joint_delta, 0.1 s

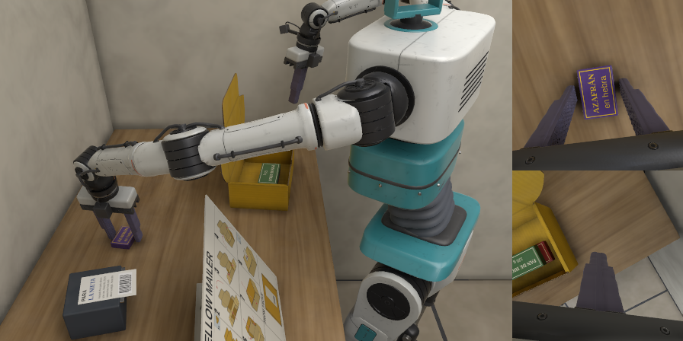R joints 110 56 -115 111 -88 67 -119, 477 -244 187, 18 10 -98, -12 -99 -12, 0. L joints 75 37 -101 39 112 -64 -71, 604 371 18, 10 -22 -97, -91 -41 0, 62. Torso joints 400. Base. Camera -228 943 804, 49 -68 -54, -82 -57 -3

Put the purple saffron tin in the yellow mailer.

L499498501495501498497497 B500500500
